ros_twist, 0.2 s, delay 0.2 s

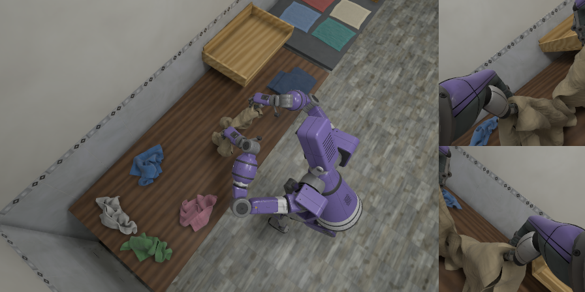R 594 -122 283, 35 6 -94, 92 19 35, 2, tips 17 38 124, 22 54 127, 5 54 124, -13 48 122. L 594 119 282, 35 -6 -94, -92 18 -35, 0, tips 17 -39 124, 21 -55 127, 5 -53 126, -13 -47 122. Base. Camera 265 679 1583, 23 -34 -91, -80 -60 2

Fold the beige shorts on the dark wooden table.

right_twist: {linear: {x: 0.005, y: -0.015, z: 0.128}, angular: {x: 0.08, y: -0.29, z: -0.08}}
right_gripper: {position: 0.000}
right_thumb: {thumb_x: 0.000, thumb_y: 0.000, thumb_z: 0.000}
right_index: {index_x: 0.000, index_y: 0.000, index_z: 0.000}
right_middle: {middle_x: 0.000, middle_y: 0.000, middle_z: 0.000}
right_ring: {ring_x: 0.000, ring_y: 0.000, ring_z: 0.000}
left_twist: {linear: {x: 0.012, y: 0.007, z: 0.131}, angular: {x: -0.07, y: -0.33, z: 0.00}}
left_gripper: {position: 0.000}
left_thumb: {thumb_x: 0.000, thumb_y: 0.000, thumb_z: 0.000}
left_index: {index_x: 0.000, index_y: 0.000, index_z: 0.000}
left_middle: {middle_x: 0.000, middle_y: 0.000, middle_z: 0.000}
left_ring: {ring_x: 0.000, ring_y: 0.000, ring_z: 0.000}
cmd_vel: {linear: {x: 0.000, y: 0.000}, angular: {z: 0.00}}
